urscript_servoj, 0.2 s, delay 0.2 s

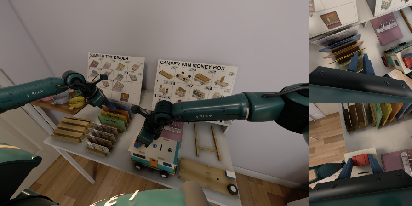R joints 94 2 -107 98 -92 45 7, 359 163 144, 1 47 -88, 100 -1 0, 47. L joints 72 82 -75 109 -87 60 -11, 468 352 192, 38 -30 -87, -59 -81 2, 16. Torso joints 385. Base. Head 16 39. Camera 112 24 565, 75 22 -62, 28 -96 0
servoj([1.6390, 0.0405, -1.8658, 1.7049, -1.6023, 0.7878, 0.1182]) # right
rq_move(147) # right
servoj([1.2586, 1.4250, -1.3139, 1.8989, -1.5183, 1.0391, -0.1922]) # left
rq_move(218) # left
set_torso([0.385])
set_base([0.000, 0.000, 0.0000])
set_head([0.2833, 0.6743])

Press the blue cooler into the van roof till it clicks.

servoj([1.6409, 0.0354, -1.8680, 1.7025, -1.6034, 0.7932, 0.1209]) # right
rq_move(121) # right
set_head([0.2823, 0.6752])
